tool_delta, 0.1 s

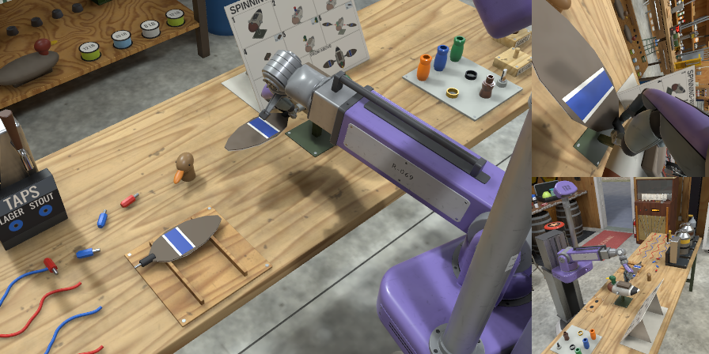R 47 906 1121, 49 86 17, -60 19 78, 0, tips 15 38 121, 16 63 122, 7 32 70, -8 29 64, -17 31 57. Base. Camera 1043, -1 71 71, 100 1 0

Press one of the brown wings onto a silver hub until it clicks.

R494501503500500500500t502514495i503483495m500500501r500500499l501500501 B500500500
